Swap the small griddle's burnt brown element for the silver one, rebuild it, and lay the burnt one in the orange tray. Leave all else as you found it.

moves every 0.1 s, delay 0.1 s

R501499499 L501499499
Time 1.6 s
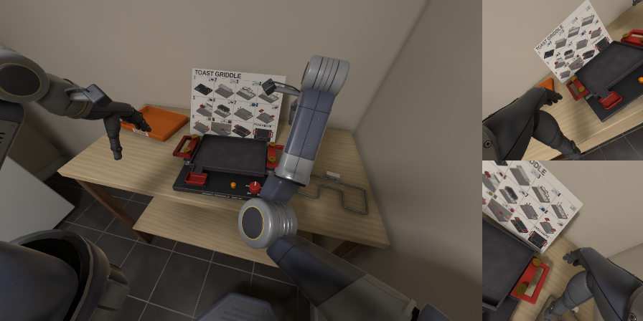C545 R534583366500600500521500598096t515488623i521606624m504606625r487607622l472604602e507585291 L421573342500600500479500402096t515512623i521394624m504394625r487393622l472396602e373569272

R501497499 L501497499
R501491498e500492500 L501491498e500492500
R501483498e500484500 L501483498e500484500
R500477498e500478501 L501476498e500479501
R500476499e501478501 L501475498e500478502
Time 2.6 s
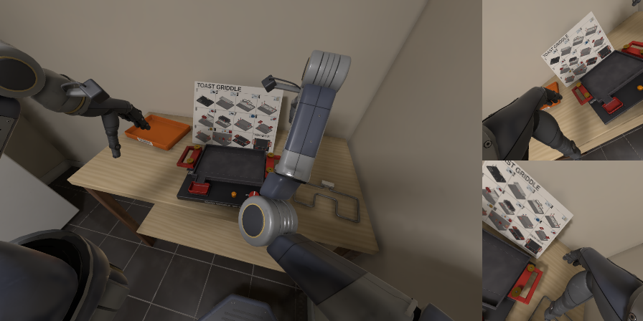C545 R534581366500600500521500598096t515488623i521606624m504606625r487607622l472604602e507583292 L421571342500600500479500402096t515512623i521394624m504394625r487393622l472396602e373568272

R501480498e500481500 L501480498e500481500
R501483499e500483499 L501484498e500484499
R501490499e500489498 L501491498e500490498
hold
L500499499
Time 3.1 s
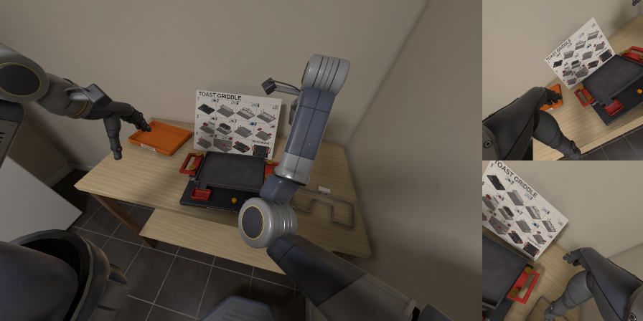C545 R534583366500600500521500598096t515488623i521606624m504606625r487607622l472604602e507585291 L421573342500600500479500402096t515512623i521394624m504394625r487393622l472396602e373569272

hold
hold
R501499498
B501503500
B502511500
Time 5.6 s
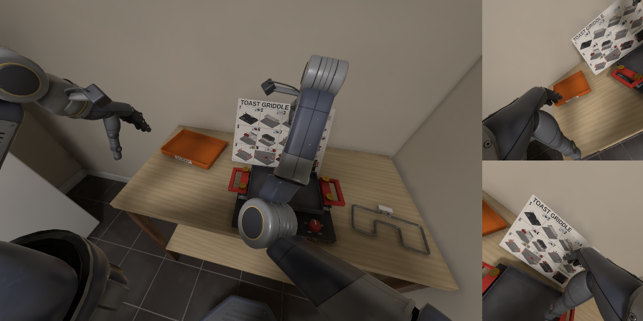C545 R534583366500600500521500598096t515488623i521606624m504606625r487607622l472604602e507585291 L421573342500600500479500402096t515512623i521394624m504394625r487393622l472396602e373569272

hold
hold
hold
R501498499
R503495500502501499500
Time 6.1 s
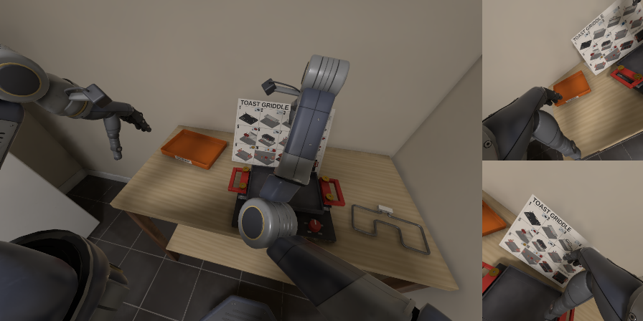C545 R534583366500600500521500598096t515488623i521606624m504606625r487607622l472604602e507585291 L421573342500600500479500402096t515512623i521394624m504394625r487393622l472396602e373569272

R508491501504503499500e507502504
R512487503505504499500e511503506
R516483504507505499500e513502507
R518479504509505498500e515503508
R520475504510506497500e519504509
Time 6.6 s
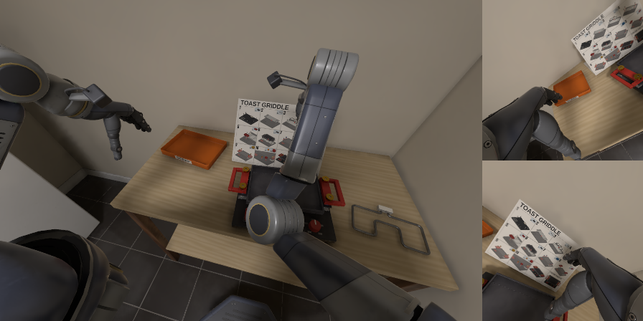C545 R541575369504599511528489595096t515488623i521606624m504606625r487607622l472604602e513586294 L421573342500600500479500402096t515512623i521394624m504394625r487393622l472396602e373569272

R521472504511507496500e523504510
R522470503513507496500e526505510
R522469502514507496500e529505510
R520468501514506495500e531505509
R518468500514505494500e534505508
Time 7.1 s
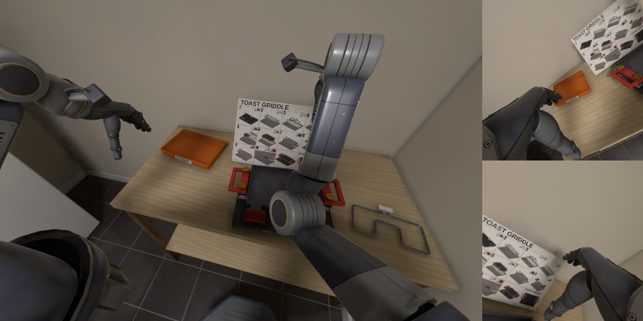C545 R552558372514593533538464585096t515488623i521606624m504606625r487607622l472604602e527588299 L421573342500600500479500402096t515512623i521394624m504394625r487393622l472396602e373569272

R515470499514505493500e536505506
R511474499513504493500e538506504
R508479499512502492500e541506502
R505485499511500492500e543505500
R501491499509499492500e543505497
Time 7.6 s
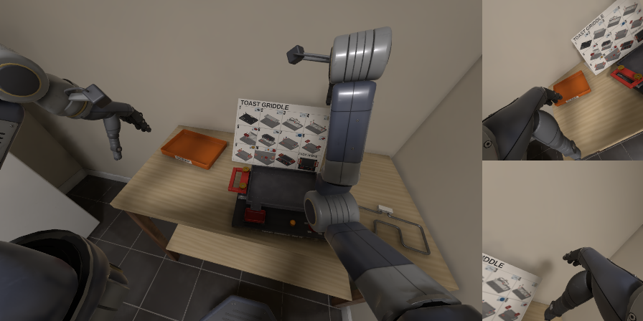C545 R558545373529580553535439572096t515488623i521606624m504606625r487607622l472604602e549591302 L421573342500600500479500402096t515512623i521394624m504394625r487393622l472396602e373569272

R499500499507498492500e542505494
R497510500505498493500e543505490
R496519500502497494500e543504488
R497527500499496494500e541504485
R500537499497495495500e540505482
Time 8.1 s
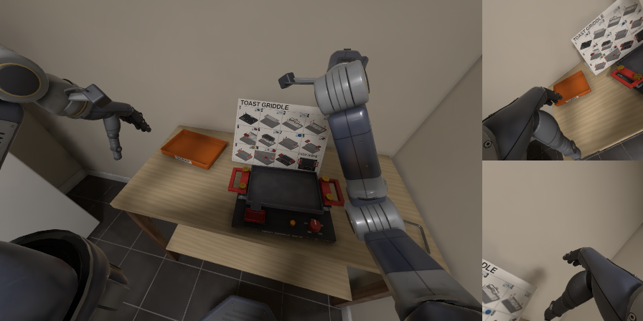C545 R556550374537571560524431568096t515488623i521606624m504606625r487607622l472604602e568593298 L421573342500600500479500402096t515512623i521394624m504394625r487393622l472396602e373569272

R503547497494495497500e540505478
R509559493489495500500e538504475
R515567488484496502500e537506471
R521569481481497504500e534507468
R524566475479497506500e529508467
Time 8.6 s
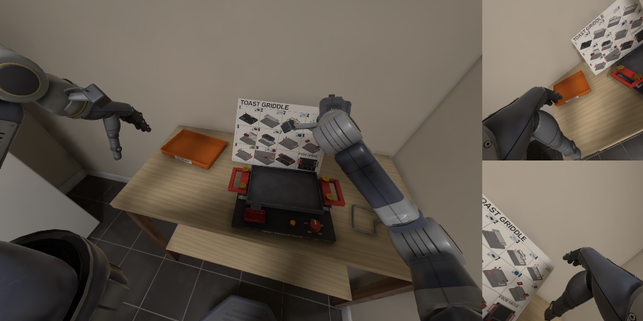C545 R562585369533583545516448584096t515488623i521606624m504606625r487607622l472604602e593597281 L421573342500600500479500402096t515512623i521394624m504394625r487393622l472396602e373569272

R523560471479498508500e525508467
R520553468480498510500e519508469
R517544468482498510500e515508470
R512537469484497510500e512508472
R509530471486497510500e509507475
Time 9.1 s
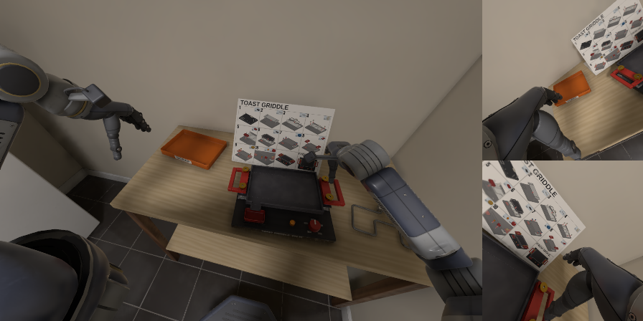C545 R571614352516598514518484597096t515488623i521606624m504606625r487607622l472604602e603602264 L421573342500600500479500402096t515512623i521394624m504394625r487393622l472396602e372569272

R506524474489498510500e507506479
R503518477491499509500e506504482
R502514481493499507500e503504486
R501509486495499505500e502503490
R500506490497499503500e501501494
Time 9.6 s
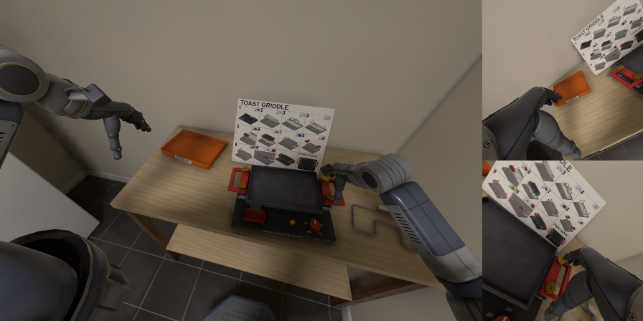C545 R572623341502600499516501599096t515488623i521606624m504606625r487607622l472604602e605604255 L421573342500600500479500402096t515512623i521394624m504394625r487393622l472396602e372569272

R500503495498499502500
R501500498
hold
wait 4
R500499498
hold
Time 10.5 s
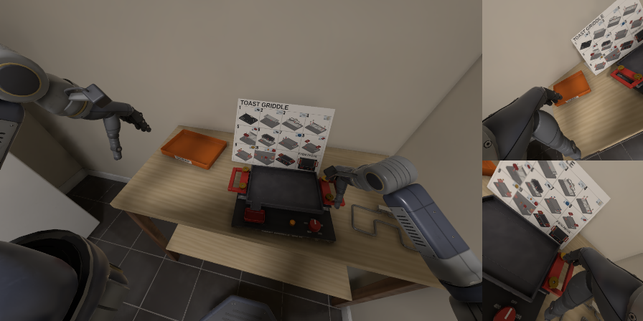C545 R572624339499600496515504599096t515488623i521606624m504606625r487607622l472604602e606605254 L421573342500600500479500402096t515512623i521394624m504394625r487393622l472396602e372569272

hold
Rt500502501i500498501m500498500r500498500l500498501 L510507500t500498501i500502501m500502500r500503500l500502501
Rt500510501i500490501m500489500r500489500l500492504 L522515501t500490501i500510501m500511500r500511500l500508504
Rt500511501i500489501m500488500r500488500l500492504 L533521502500499500500t500489501i500511501m500512500r500512500l500508504
Rt500513500i500487500m500488500r500488500 L539525503t500487500i500513500m500512500r500512500
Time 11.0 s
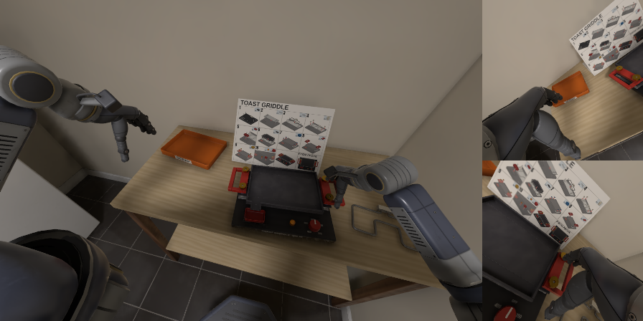C545 R572624339499600496515504599091t515494624i521599626m504600625r488600622l472600605e606605254 L427578343500600500480500402090t515506624i521401626m504400625r488400622l472400605e374571276

Rt500512500i500489500m500488500r500488500l501495503 L542527503499499500500t500488500i500511500m500512500r500512500l501505503e509501524
Rt500513500i500488500m500488500r500488500l501488503 L543528503t500487500i500512500m500512500r500512500l501512503
Rt500514500i500488500m500488500r500488500l500483503 L542528502500499500500t500486500i500512500m500512500r500512500l500517503
Rt500512500i500489500m500488500r500488500l500488501 L542528502t500488500i500511500m500512500r500512500l500512501
Rt500506500i500498500m500499500r500495500 L542527503500499500500t500494500i500502500m500501500r500505500e520503533
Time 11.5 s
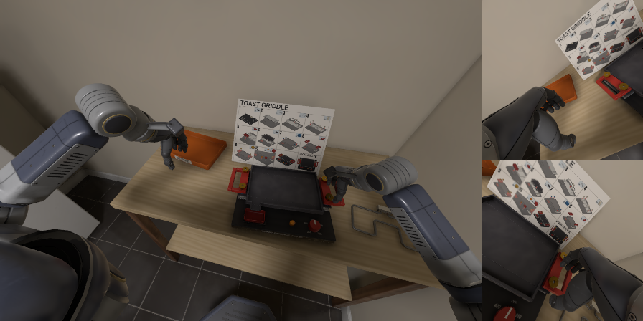C545 R572624339499600496515504599056t515511624i521582626m504583625r488583622l473585610e606605253 L448592345500600498481498402056t515489624i521418626m504417625r488417622l473415610e379573288

Rt502523495i500489498m500494498r500495500l500497499 L542528503t501477495i500511498m500506498r500505500l500503499e523502533
Rt500502500i500497500m500497500 L542528503500499500500t500498500i500503500m500503500r500502500
Rt501515497i500488498m500492499 L542527503500499500500t501485497i500512498m500508499
Rt499490502i500502501m500499501 L541527503t499510502i500498501m500501501
Rt499493501 L541528503500499500500e534509527
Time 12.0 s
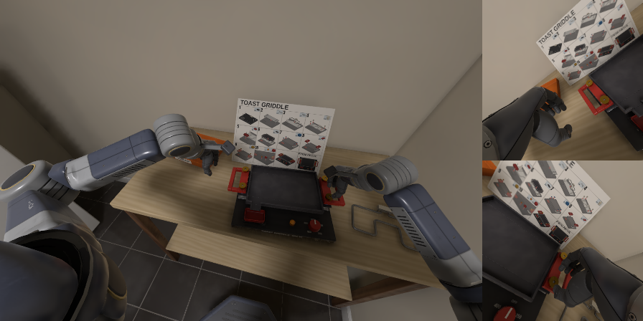C545 R572624339499600496515504599031t516526623i521571625m504574625r488575622l473577609e606605253 L471607348500600498483497401031t515474623i521429625m504426625r488425622l473423609e392575306

L541528503t499510502e536508525
L539526503500499500500e535511521
Ri500501500 L531521502i500499500e529509515
L521514501
L511507500
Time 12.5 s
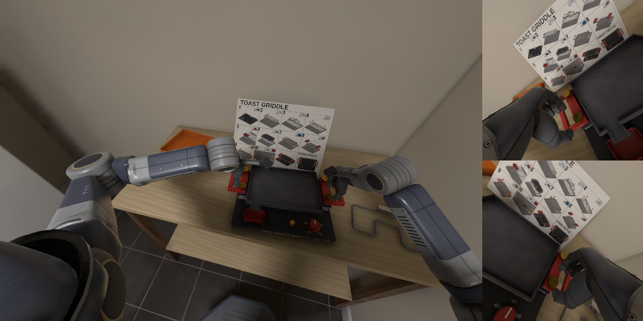C545 R572624338499600496515504599040t515520624i521574626m504575625r488575622l473577609e605605253 L493623350499600497485497401040t515481625i521426626m504426625r488425622l473423609e411581319

L504503499
hold
hold
hold
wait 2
L499498498
